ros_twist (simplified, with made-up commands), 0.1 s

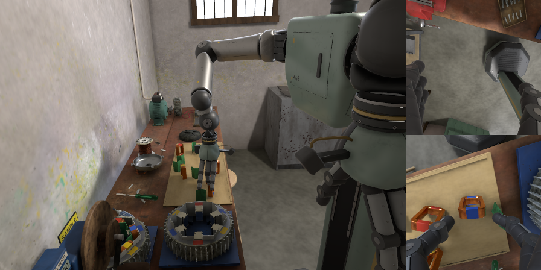R 377 -216 97, 1 3 -100, 36 93 3, 53, tips 0 -36 145, 23 103 129, 0 35 147, -23 99 132. L 302 450 400, 0 0 -100, 0 -100 0, 126, tips 0 76 145, 23 -74 147, 0 -74 147, -23 -74 147. Base. Camera 529 684 649, -13 -92 -38, -99 16 -4

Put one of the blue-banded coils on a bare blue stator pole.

right_twist: {linear: {x: -0.007, y: -0.008, z: -0.059}, angular: {x: -0.07, y: -0.05, z: 0.00}}
right_gripper: {position: 0.054}
right_thumb: {thumb_x: 0.000, thumb_y: 0.000, thumb_z: 0.000}
right_index: {index_x: 0.000, index_y: 0.000, index_z: 0.000}
right_middle: {middle_x: 0.000, middle_y: 0.000, middle_z: 0.000}
right_ring: {ring_x: 0.000, ring_y: 0.000, ring_z: 0.000}
left_twist: {linear: {x: 0.000, y: 0.000, z: 0.000}, angular: {x: 0.00, y: 0.00, z: 0.00}}
left_gripper: {position: 0.126}
left_thumb: {thumb_x: 0.000, thumb_y: 0.000, thumb_z: 0.000}
left_index: {index_x: 0.000, index_y: 0.000, index_z: 0.000}
left_middle: {middle_x: 0.000, middle_y: 0.000, middle_z: 0.000}
left_ring: {ring_x: 0.000, ring_y: 0.000, ring_z: 0.000}
cmd_vel: {linear: {x: 0.000, y: 0.000}, angular: {z: 0.00}}
